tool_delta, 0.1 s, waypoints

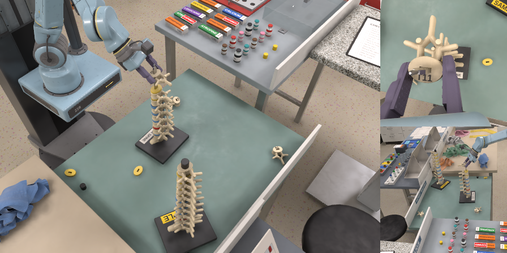R -94 645 686, 64 73 -25, -37 0 -93, 37. Base. Camera 967, 2 78 62, 100 -2 0

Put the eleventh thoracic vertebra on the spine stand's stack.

R478500524500500500463 B500501500
